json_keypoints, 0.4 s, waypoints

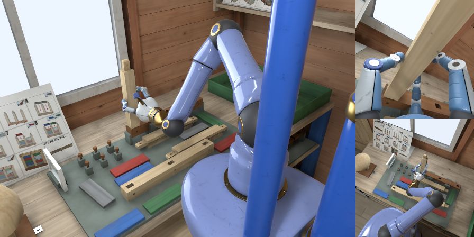R 635 17 986, 100 1 0, 1 -100 0, 52, tips 0 -32 148, 28 21 148, -28 21 148. Base. Camera -272 500 1519, 67 -52 -53, -63 -78 -3
{"arm": {"points": [514.5, 16.1, 986.5, 634.2, 52.9, 986.3, 634.8, -18.9, 986.5], "thumb": [0.0, -31.6, 148.0], "index": [28.1, 21.4, 147.7], "middle": [-27.5, 21.2, 148.0]}, "base": [0.0, 0.0, 0.000]}

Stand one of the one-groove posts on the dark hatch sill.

{"arm": {"points": [488.9, 14.0, 987.4, 608.1, 65.1, 986.0, 609.6, -33.3, 987.5], "thumb": [0.0, -45.0, 146.0], "index": [41.3, 24.0, 146.7], "middle": [-44.3, 25.1, 146.0]}}
